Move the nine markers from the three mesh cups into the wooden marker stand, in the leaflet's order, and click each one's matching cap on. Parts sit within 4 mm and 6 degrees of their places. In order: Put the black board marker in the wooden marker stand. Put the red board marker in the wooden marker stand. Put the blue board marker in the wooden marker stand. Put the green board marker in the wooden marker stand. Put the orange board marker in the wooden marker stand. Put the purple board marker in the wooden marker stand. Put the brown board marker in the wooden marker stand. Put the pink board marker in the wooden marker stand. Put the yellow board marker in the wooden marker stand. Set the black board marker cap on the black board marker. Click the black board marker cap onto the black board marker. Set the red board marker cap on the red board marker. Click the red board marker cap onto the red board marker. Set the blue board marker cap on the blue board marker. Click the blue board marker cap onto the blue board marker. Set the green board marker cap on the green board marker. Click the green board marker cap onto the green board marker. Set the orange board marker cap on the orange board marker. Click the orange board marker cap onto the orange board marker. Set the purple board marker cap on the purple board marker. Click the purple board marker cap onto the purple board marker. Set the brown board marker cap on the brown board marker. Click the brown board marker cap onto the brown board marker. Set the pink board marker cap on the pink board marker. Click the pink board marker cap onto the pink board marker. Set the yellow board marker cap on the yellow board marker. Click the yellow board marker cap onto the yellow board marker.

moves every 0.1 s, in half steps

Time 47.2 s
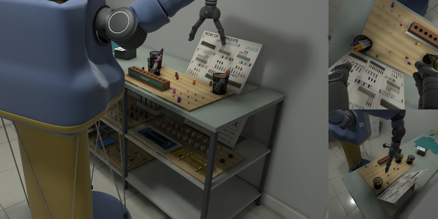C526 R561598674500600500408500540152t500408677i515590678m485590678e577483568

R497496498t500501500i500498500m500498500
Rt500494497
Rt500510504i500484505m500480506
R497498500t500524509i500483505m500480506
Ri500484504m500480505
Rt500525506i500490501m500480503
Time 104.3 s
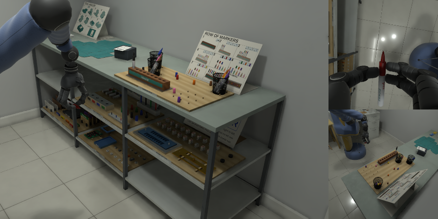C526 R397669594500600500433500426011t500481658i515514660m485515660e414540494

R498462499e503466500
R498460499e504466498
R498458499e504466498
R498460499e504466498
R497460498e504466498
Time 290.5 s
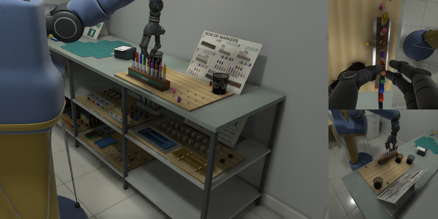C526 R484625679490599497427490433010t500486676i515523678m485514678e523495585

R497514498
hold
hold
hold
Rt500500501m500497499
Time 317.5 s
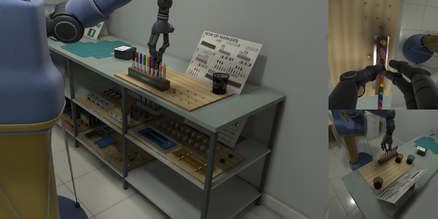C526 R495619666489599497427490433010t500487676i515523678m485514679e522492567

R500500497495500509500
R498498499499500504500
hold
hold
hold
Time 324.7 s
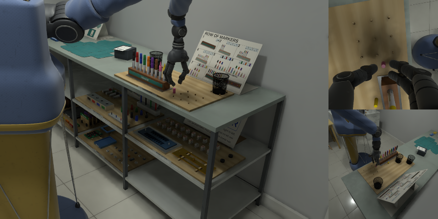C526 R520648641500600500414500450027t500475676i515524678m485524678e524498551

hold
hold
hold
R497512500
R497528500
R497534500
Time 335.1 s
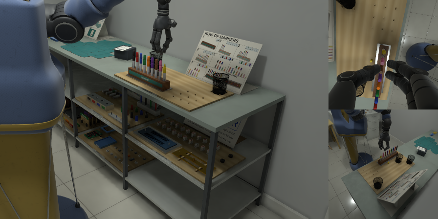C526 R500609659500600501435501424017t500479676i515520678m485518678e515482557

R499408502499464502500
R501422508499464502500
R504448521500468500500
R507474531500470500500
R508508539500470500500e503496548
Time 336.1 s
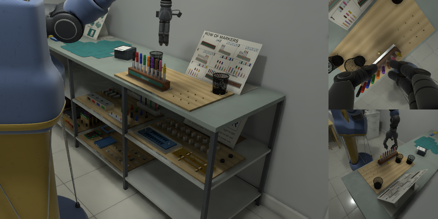C526 R503605674500600499495499400026t500475677i515523678m485523678e511476572

R506562525503462500500
R503566522501462498500
R501568518501462498500
R501572511501460498500
R501578506502460501500
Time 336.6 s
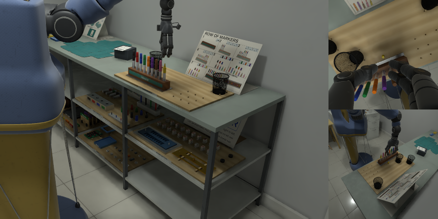C526 R505624680500600499531499405026t500475677i515523678m485523678e517484584

R499584502502462501500
R498586499503466500500
R497580498501470498500
R497562498501478498500e518536529
R497542498503488500500e511528521
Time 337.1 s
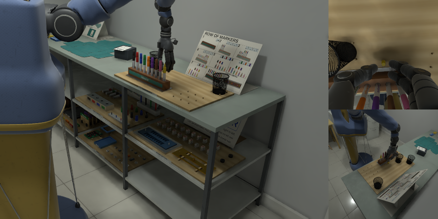C526 R505645681500600499558499418026t500475677i515523678m485523678e522495594

R497518498e508516506
R498502496e504510501
R500496497500500500500e504508501
hold
hold
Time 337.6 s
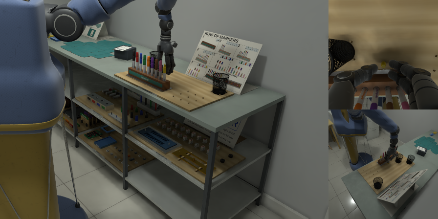C526 R505648681500600500559500420026t500475677i515523678m485523678e523496594

R497512498
R495528496
R497534498
R498532499501500498500
R497526498
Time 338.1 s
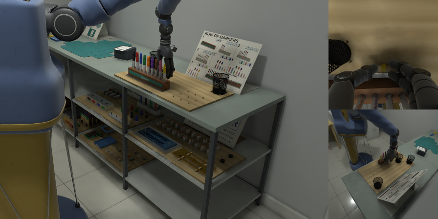C526 R504655681500600500559500419026t500475677i515523678m485523678e525501597

R497520498
hold
R498502499
hold
hold
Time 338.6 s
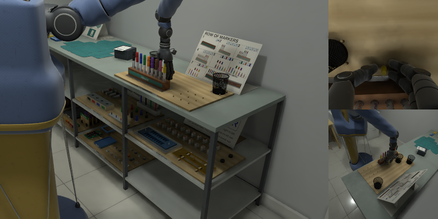C526 R504659681500600500559500419026t500475677i515523678m485523678e526503598

Rt500504501m500497501
hold
Rt500505500m500496500
Rt500507499m500495499
Rt500507499m500494499
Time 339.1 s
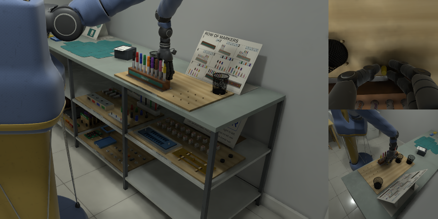C526 R504659681500600500559500419016t500482677i515523678m485518679e526503598

Rm500495499
Rm500495499
Rt500502500m500495499
Rt500503499m500495499
Rt500504499m500495499
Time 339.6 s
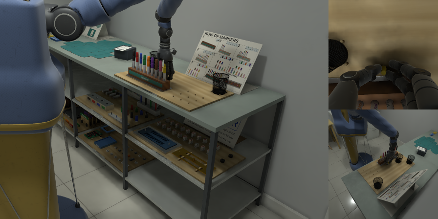C526 R504659681500600500559500419011t500485677i515523678m485515678e526503598

Rt500505498m500494499
Rm500493498
R498494499t500505498m500492497
R498480499
R497462498
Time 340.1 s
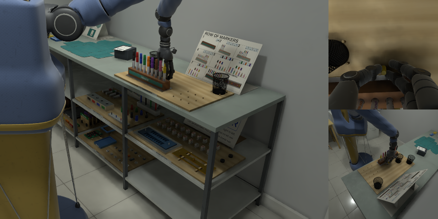C526 R504656681500600500559500419010t500486677i515523678m485514679e526502597

R498440496
R498424496
R498408496500506500500
R498400493500514500500
R499396492499522502500
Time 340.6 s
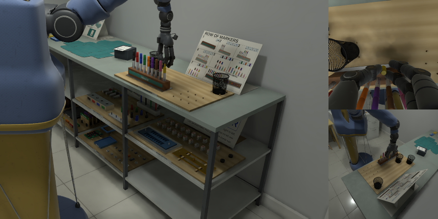C526 R504634680500600501554501416010t500486677i515523678m485514679e520489588

R500398487499530502500
R500404487500536500500
R501410483498538499500
R500418480497536500500e476466466
R500422474499536502500e475468460
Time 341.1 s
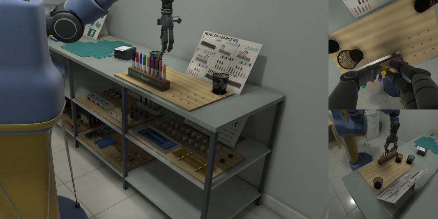C526 R505611676500600500524500403010t500486677i515523678m485514679e513478576

R500426467500536500500
R502428458500536500500
R502438448499534502500e489494439
R501452440499532502500e511524433
R503480441498526499500e518534441
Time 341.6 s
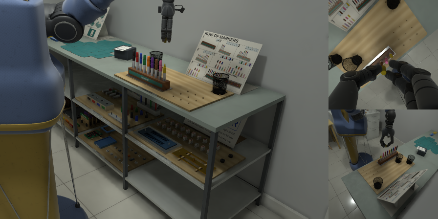C526 R506595663500600501492501400010t500486677i515523678m485514679e509475558

R502510448498520499500
R499544462497516500500
R499570472497514500500
R499582482498510499500
R499576492
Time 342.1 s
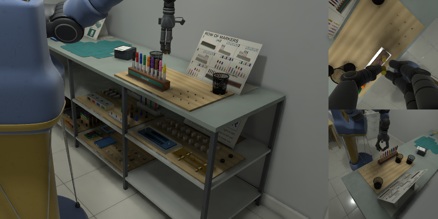C526 R507611655500600500480500402010t500486677i515523678m485514679e515483552

R498556496500500500500
R498536496
R495516496
hold
hold
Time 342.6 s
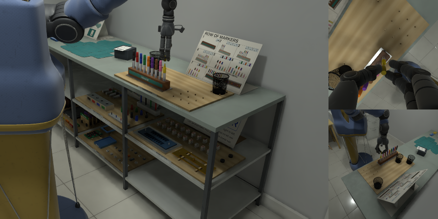C526 R506618655500600500480500402010t500486677i515523678m485514679e518488555

hold
R501502498500500503500
R501508498499500504500
R500512497499500504500
R498512496499500504500
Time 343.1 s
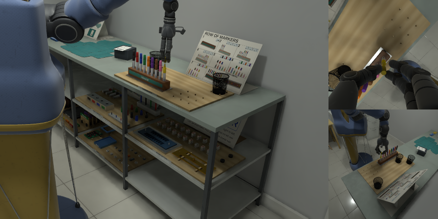C526 R507621655497600499480499402010t500486677i515523678m485514679e519489555

R498514496
R498516499
R498518499
R498518499
hold
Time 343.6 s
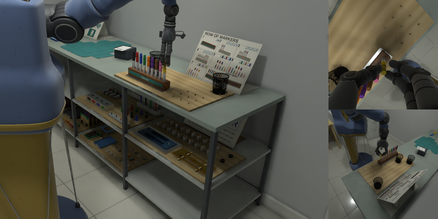C526 R507626655496600499480498402010t500486677i515523678m485514679e521492556

R497500498
hold
hold
Rt500500499m500495498
Rt500500499m500498500
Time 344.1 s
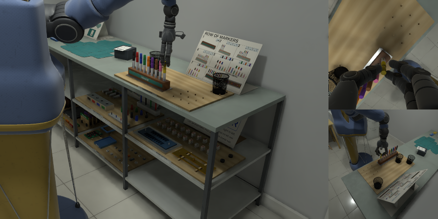C526 R507626655496600499480498402011t500485677i515523678m485514678e521492556

Rt500499500i500501500m500501500
Rt500499500i500503500m500503500
Rt500497500i500504500m500504500
Rt500496500i500505500m500504500
Rt500494500i500501500m500505500
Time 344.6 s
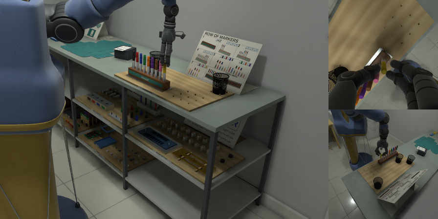C526 R507626655496600499480498402019t500481677i515527678m485518679e521492556

Ri500498500
R498496499i500495500m500502499
R498484499i500494500
R498472496
R496468492501500496500
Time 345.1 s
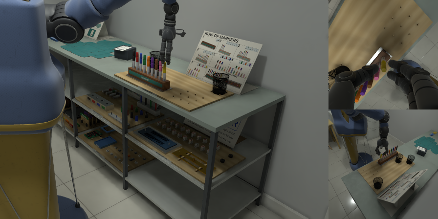C526 R507623655496600499480498402021t500478677i515522678m485521678e520491555

R496472489502500491500
R496482492
hold
hold
hold
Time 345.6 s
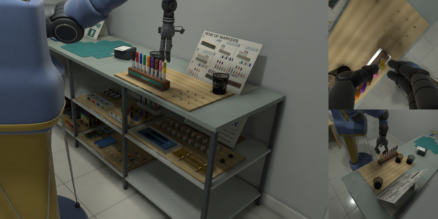C526 R507620654500600500480500402021t500478677i515521678m485521678e518488554

Rt500504500i500495500m500496500
Rt500505500
Rt500505500i500494500m500495500
Rt500505500i500494500m500495500
Rt500505500i500494500m500495500
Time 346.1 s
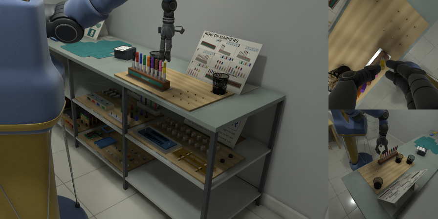C526 R507620653500600500480500402008t500484677i515514678m485515678e518488554

Rt500505500i500494500m500495500
Rt500505500i500494500m500495500
Rt500505500m500495500
Rt500504500m500495500
R498502499t500503499i500496499m500497499
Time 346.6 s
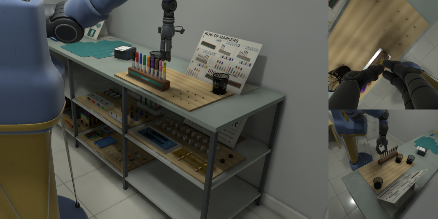C526 R507620653500600500480500402000t500491677i515507678m485508678e518488554

R497508500t500511495i500491496m500492497
R497512500t500516492i500487494m500488495
R498514499t500519490i500485492m500486493
R497516498t500511495i500491496m500493497
R498520496t500518490i500485492m500487493
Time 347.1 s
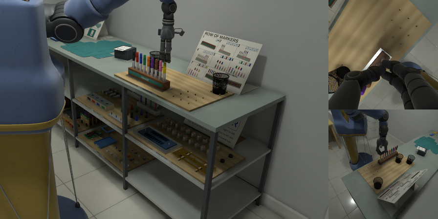C526 R507623654500600500480500402000t500495674i515504677m485505676e520490555

R498520496t500520488i500483491m500484492
R498522496
hold
Rm500485493
hold
Rt500519490
R497516498i500484492
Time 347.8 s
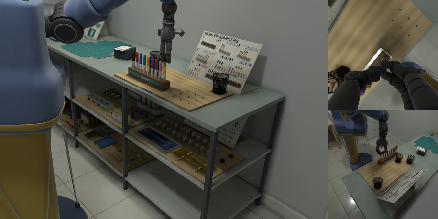C526 R507623654499600501480501402000t500496673i515504677m485504675e520490554

R497496498t500507495i500494496m500495497
R497470498t500486501i500514500m500514501
R497436498t500474503i500523501m500520502
R495406496m500526503
R495398496t500480502i500519502m500519502
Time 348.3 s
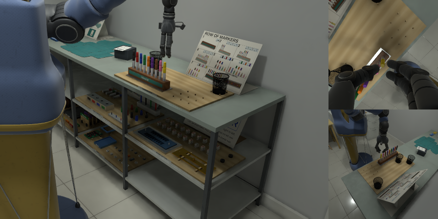C526 R507612654500600500480500402024t500475676i515522677m485522677e515485551

R497400498i500511501
R498412499t500495500
R500426500
R500444500
R498462499
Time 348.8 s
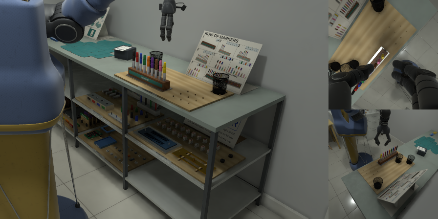C526 R507591654500600500480500402044t500466676i515532678m485533678e507475546

R497480498
R497492498
hold
R498498499
hold
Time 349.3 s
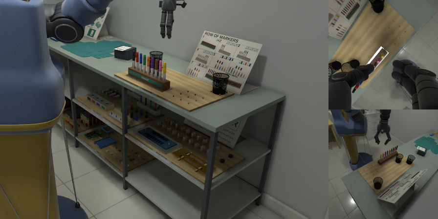C526 R507588653500600500480500402044t500466676i515533678m485533678e506474546

hold
hold
hold
hold
hold
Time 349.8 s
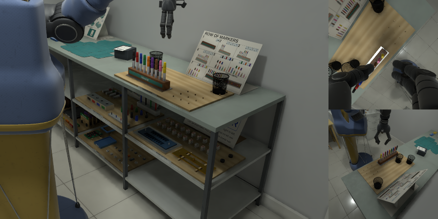C526 R507588654500600500480500402044t500466676i515533678m485533678e506474546

hold
hold
hold
hold
hold
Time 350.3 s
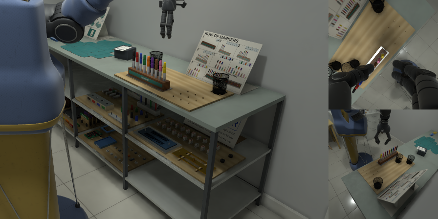C526 R507588654500600500480500402044t500466676i515533678m485533678e506474546

done
